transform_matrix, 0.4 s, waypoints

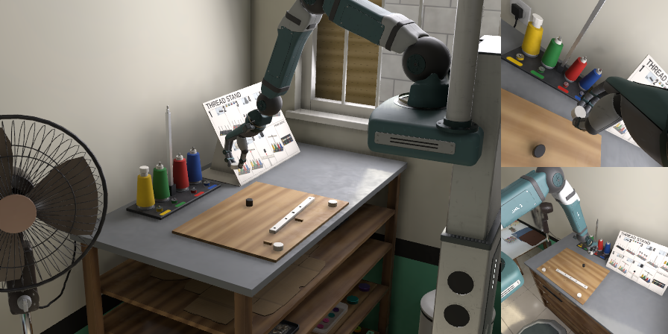R 641 -103 128, 1 5 -100, 96 -27 -1, 20, tips 15 30 124, 24 66 126, 6 63 125. Base. Camera -328 1674 846, 43 -84 -34, -89 -46 0
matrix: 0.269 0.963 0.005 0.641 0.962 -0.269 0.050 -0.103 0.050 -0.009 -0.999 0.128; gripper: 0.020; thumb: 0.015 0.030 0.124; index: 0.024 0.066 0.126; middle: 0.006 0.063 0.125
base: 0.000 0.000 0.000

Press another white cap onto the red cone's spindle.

matrix: 0.232 0.973 0.014 0.737 0.971 -0.232 0.050 -0.094 0.052 0.002 -0.999 0.153; gripper: 0.005; thumb: 0.016 0.044 0.120; index: 0.023 0.058 0.123; middle: 0.006 0.058 0.123
